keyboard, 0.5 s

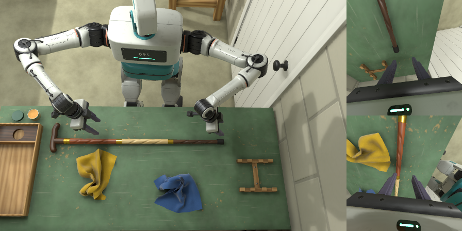R -321 1280 450, 30 95 -4, 1 4 100, 55. L 272 1283 452, 44 90 0, 1 -1 100, 55. Base. Camera 1413, 3 93 37, 100 -3 0

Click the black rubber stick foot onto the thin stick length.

R> a1 r6 w3 j1 L> r5 w3 j1
